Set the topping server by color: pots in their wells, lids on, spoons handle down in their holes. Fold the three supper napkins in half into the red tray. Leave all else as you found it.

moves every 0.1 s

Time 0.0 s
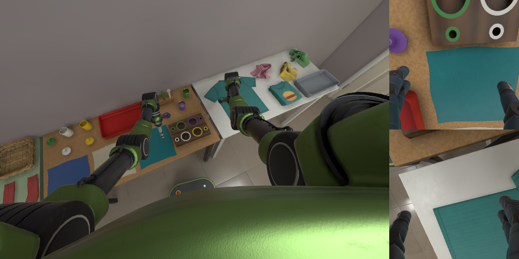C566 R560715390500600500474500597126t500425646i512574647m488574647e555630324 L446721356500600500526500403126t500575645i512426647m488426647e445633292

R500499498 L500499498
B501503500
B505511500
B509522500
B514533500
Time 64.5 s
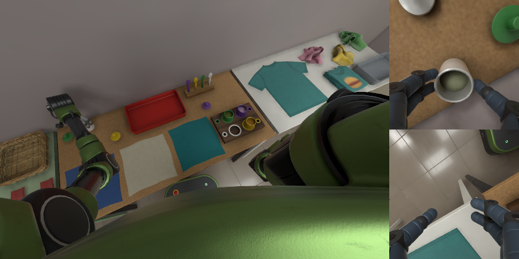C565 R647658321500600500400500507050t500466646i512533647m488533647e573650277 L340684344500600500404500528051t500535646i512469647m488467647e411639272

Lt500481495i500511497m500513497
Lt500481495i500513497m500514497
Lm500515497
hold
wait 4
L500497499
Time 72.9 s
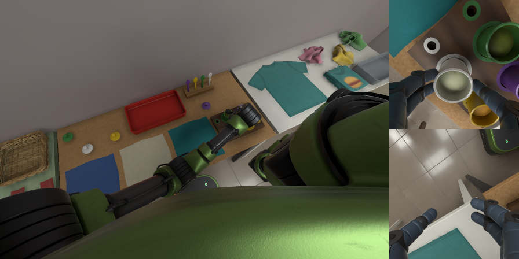C565 R647657322500600500400500507050t500466646i512533647m488533647e573649279 L558676338500600500536500593047t500532645i512469646m488467646e486636268

L500508499
L499507499
L499506499
L499504499
L499503499
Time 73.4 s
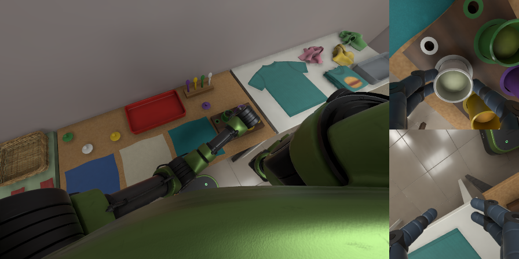C565 R647657322500600500400500507050t500466646i512533647m488533647e573649279 L558680338500600500536500593047t500532645i512469646m488467646e485637267

hold
L499501499
L499502499
hold
L499501499
hold
L499500499
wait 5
L499501498t500491498i500507499m500508499
Lt500499500i500501500m500501500
Lt500502500i500498500m500498500
L499501499t500502500i500497500m500497500
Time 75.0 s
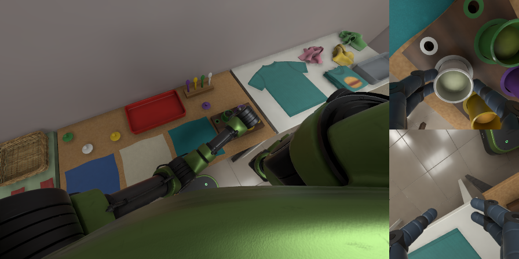C565 R647657323500600500400500507050t500466646i512533647m488533647e573649279 L558680338500600500536500593050t500534645i512468647m488466646e485637267

Lt500503500i500496500m500496500
Lt500508500i500492500m500492500
Lt500508500i500492500m500494500
hold
hold
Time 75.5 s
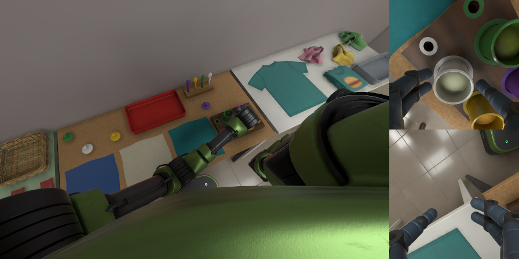C565 R647657322500600500400500507050t500466646i512533647m488533647e573649279 L558681338500600500536500593067t500543645i512459647m488459646e485637267

Lm500499500
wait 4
L499496499
L499491499
L499482499
L499474499
L493465499500499500500
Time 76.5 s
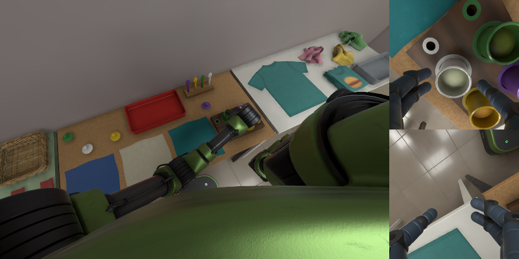C565 R647657322500600500400500507050t500466646i512533647m488533647e573649279 L558676338500600500536500593068t500543645i512458646m488458646e486636268

L484461499500497500500t500499500i500501500m500501500
L467467500499492500500t500496500i500503500m500503500
L450478501499487500500t500497500i500502500m500502500
L438490501499484500500t500494500i500504500m500504500
L433496501500482501500t500498500i500502500m500502500
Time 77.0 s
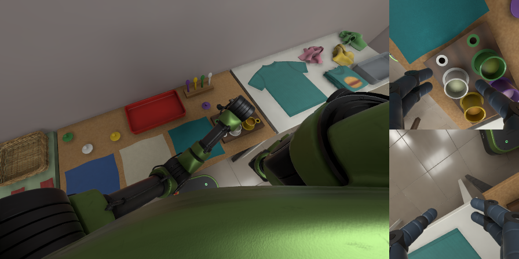C565 R647657322500600500400500507050t500466646i512533647m488533647e572649279 L544664339501600500524500597062t500540645i512461647m488461646e479640267

L432499500500482501500t500496500i500503500m500503500
L432500500500482501500t500499500i500501500m500501500
L431501501500482501500i500501500m500501500
L431501501500482501500
L431501502500482501500t500496500i500503500m500503500
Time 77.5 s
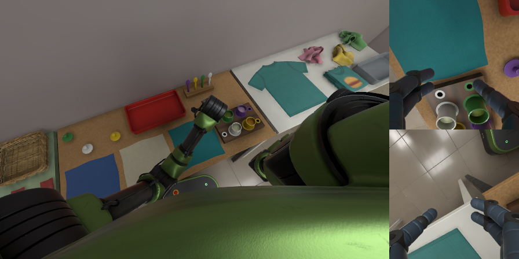C565 R647657322500600500400500507050t500466646i512533647m488533647e573649279 L515664339500600500497500600058t500537645i512463647m488463646e466646262

L432501501500482500500t500498500
L432501501500482500500t500495500i500504500m500504500
L432501501500483501500t500499500
L432500500500483501500t500496500
L432500499500483501500t500499500
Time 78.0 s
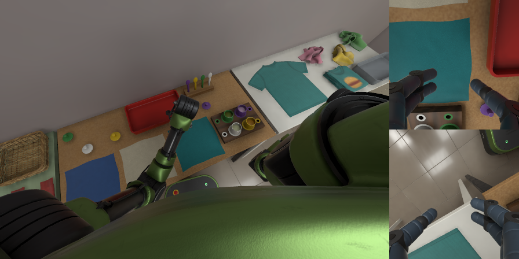C565 R647657322500600500400500507050t500466646i512533647m488533647e573649279 L486665340501600500472500596050t500533645i512466647m488466647e455650256

L432501498500483501500t500501500i500501500m500501500
L432502496500483501500t500501500
L433502494500483501500i500501500m500501500
L433502491500483501500t500499500
L433502491500483501500t500499500i500501500m500501500
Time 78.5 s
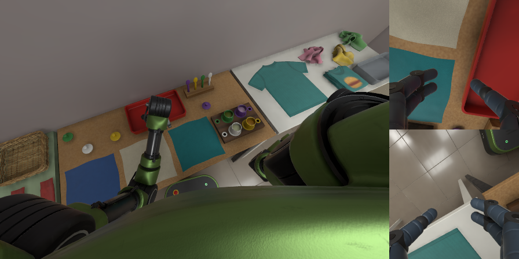C565 R647657322500600500400500507050t500466646i512533647m488533647e573649279 L458665339500600500449500586049t500533645i512467647m488467647e448652251

L432503490500483501500
L432502491500484501500i500501500m500501500
L433503490500484501500
L433502491500484501500i500501500m500501500
L433502491500484501500t500499500
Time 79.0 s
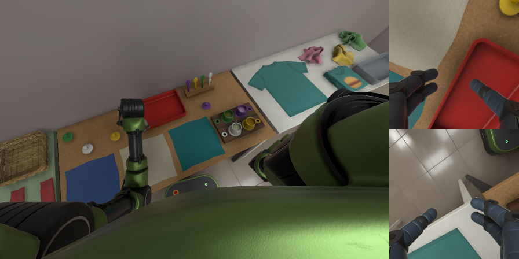C565 R647657323500600500400500507050t500466646i512533647m488533647e573649279 L429667336500600500429500571047t500532645i512468647m488468647e443653248

L432502491500484501500t500496499i500503499m500503499
L432503491500484501500t500499500i500501500m500501500
L433504491500484501500i500501500m500501500
L434507491500484501500
L441513492500487501500
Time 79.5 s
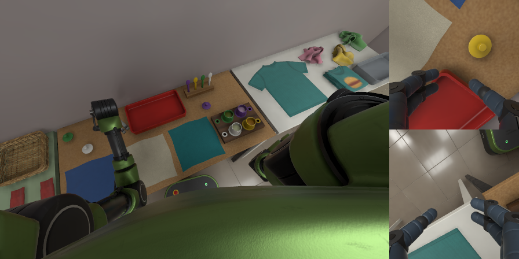C565 R647657323500600500400500507050t500466646i512533647m488533647e573649279 L401668332500600499415501552044t500531645i512470646m488470646e438652250

L450520494501490501500
L464526495
L475527497
L485522498
L491515498
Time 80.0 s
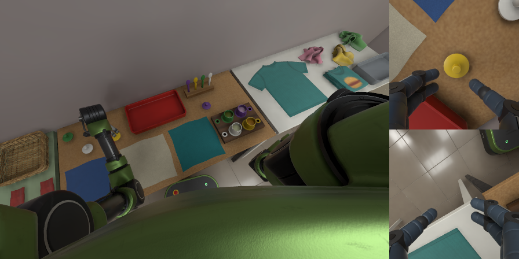C565 R646658321500600500400500507050t500466646i512533647m488533647e573650277 L384679329500600500410500544044t500531645i512470646m488470646e435652248

L496507499500500500500
L498503499
hold
hold
hold
L499503499t500498500i500502500m500501500
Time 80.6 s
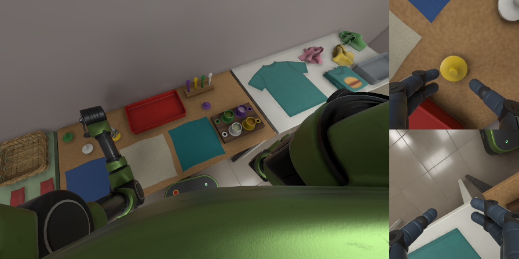C565 R646658321500600500400500507050t500466646i512533647m488533647e572650277 L383681329500600500410500544044t500531645i512470646m488470646e435653248

L499507499t500494499i500504500m500504500
L498512499t500498500i500501500m500501500
L498515499t500494498i500505499m500505499
L498517499t500499500i500501500m500501500
L499517499501499500500t500495499i500504499m500504499
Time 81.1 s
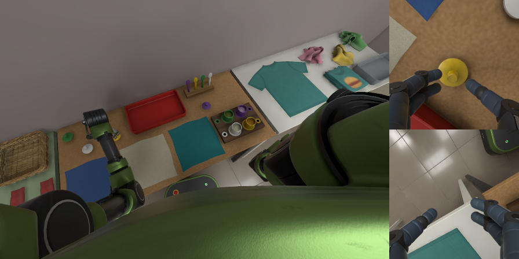C565 R646658321500600500400500507050t500466646i512533647m488533647e572650277 L383686329500600500410500544035t500526644i512474646m488473646e435653247

L499515499t500500501i500500501m500500501
L500512499t500496500i500504500m500504500
L500508499t500503501i500499501m500499501
hold
hold
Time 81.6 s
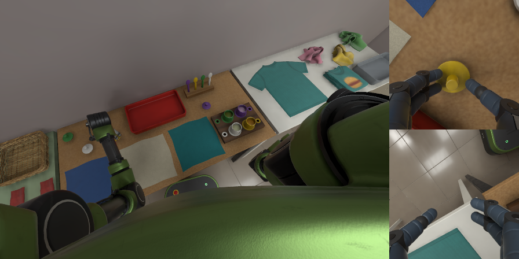C565 R646658321500600500400500507050t500466646i512533647m488533647e572650277 L383691329500600500410500543035t500526645i512474647m488474647e436653245

Lt500496500i500505500m500504500
L499499499m500505500
Lm500505500
Lt500496500i500505500m500505500
Lt500496500i500505500m500505500
Lt500496500i500505500m500505500
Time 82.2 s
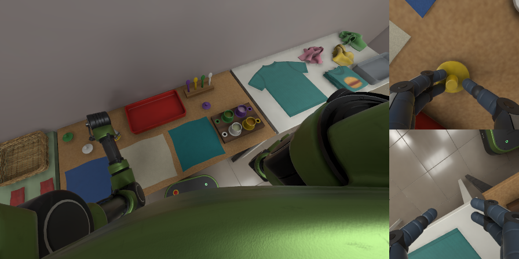C565 R646658321500600500400500507050t500466646i512533647m488533647e572650277 L382691329500600500410500543022t500520645i512482647m488481647e436653245

Lt500496500i500505500m500505500
Lt500496500i500505500m500505500
Lt500496500i500505500m500505500
Lt500496501i500501500m500505500
Lt500496501m500505500
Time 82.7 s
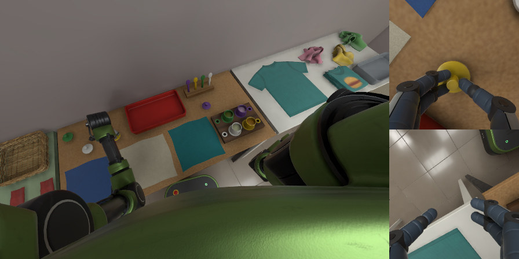C565 R646658321500600500400500507050t500466646i512533647m488533647e572650277 L382690329500600500410500544010t500514646i512486647m488488647e436653246

Lt500498499i500503499m500502499
Lt500493496i500508497m500506497
Lt500490495i500511496m500508496
hold
Lm500508497
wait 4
L500497499
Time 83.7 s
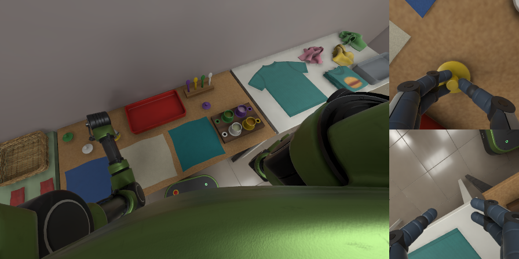C565 R646658321500600500400500507050t500466646i512533647m488533647e572650277 L382691329500600500410500543008t500513645i512489646m488489646e436653245

L500494499
L500487499
L500481499
L500473499
L501467499500501500500
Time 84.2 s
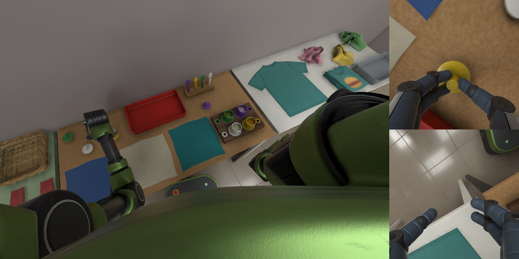C565 R646658321500600500400500507050t500466646i512533647m488533647e572650277 L383685329500600501410500543008t500513645i512489646m488489646e436653247

L506461500499502500500
L515458501499504500500t500490496m500508497
L532463503500508500500t500488495i500510496m500509496
L548473503500511499500t500487494i500511496m500510496
L558484504500513499500t500486494m500511496
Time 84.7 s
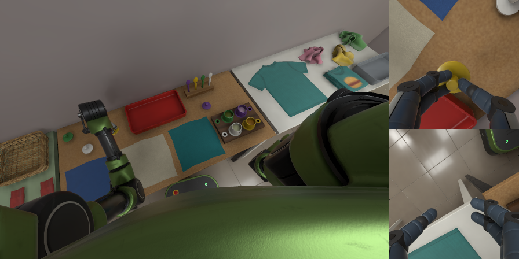C565 R646658321500600500400500507050t500466646i512533647m488533647e573650277 L392670330499600500414499551007t500513645i512489646m488489646e436652249

L562490504499514499500t500487494i500512496
L564493505500515500500i500512495
L564494505500515499500
L564495505500515499500
L564495505500515499500
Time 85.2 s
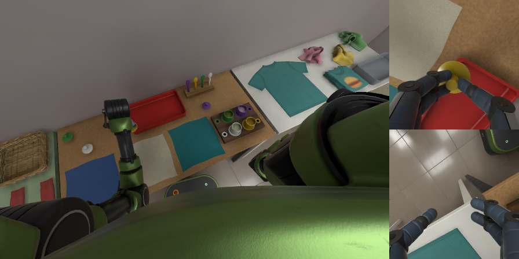C565 R647657323500600500400500507050t500466646i512533647m488533647e573649279 L417666334499600500425499566006t500512644i512489647m488489646e442653248

L564495505500515499500
L564494505500515499500
L564494505500514499500
L564494505500514499500
L564495505500515499500
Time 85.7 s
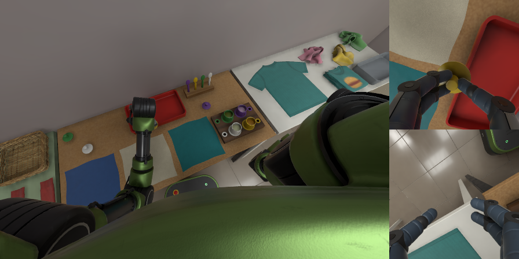C565 R647657323500600500400500507050t500466646i512533647m488533647e573649279 L444664336499600500441500581006t500512644i512489647m488489646e446652249

L564495505500515499500
L564494505500515499500
L564494505500514499500
L564495505500514499500
L564496504500514499500
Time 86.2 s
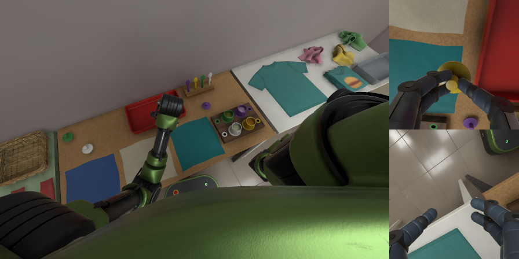C565 R647657323500600500400500507050t500466646i512533647m488533647e573649279 L475662339499600500462500592006t500512644i512489647m488489646e453651255

L564497504500514499500
L564498503500514499500
L564499503500514499500
L564498503500514499500
L564498504501514499500
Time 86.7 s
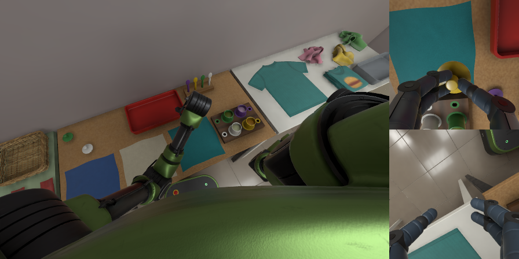C565 R647657322500600500400500507050t500466646i512533647m488533647e573649279 L502661341499600499482501598006t500512644i512489647m488489646e463647262

L564498504501514499500
L564498503500514499500
L564498503500514499500
L564498503500514499500
L564498503501514499500
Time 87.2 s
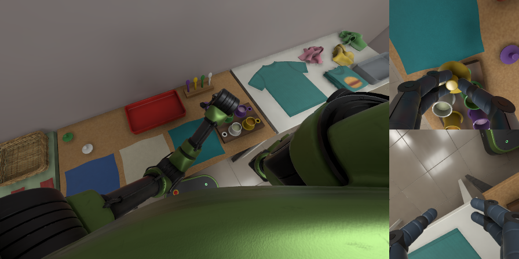C565 R647657322500600500400500507050t500466646i512533647m488533647e573649279 L527661343499600499500501600006t500512644i512489647m488489646e476641268

L564498504501514499500
L564498504500514499500
L564498504500514499500
L563498503500514499500
L560499503501513499500
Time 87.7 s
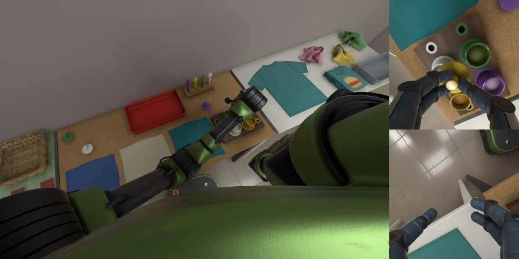C565 R647657322500600500400500507050t500466646i512533647m488533647e573649279 L558661345499600499523501597006t500512644i512489647m488489646e491629274

L554500503501512499500
L546504502501509499500
L538509502500507499500
L527513501
L518516500501502499500
